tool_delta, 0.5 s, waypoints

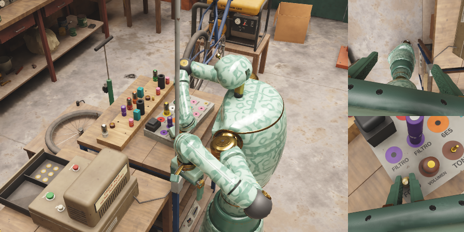R -6 1320 1446, -31 84 45, 83 0 56, 14. L 41 1056 882, 0 100 1, -72 0 69, 110. Base. Camera 1390, 0 64 77, 100 0 0

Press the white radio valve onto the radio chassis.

R506500488500500500515 L500500500 B500500500
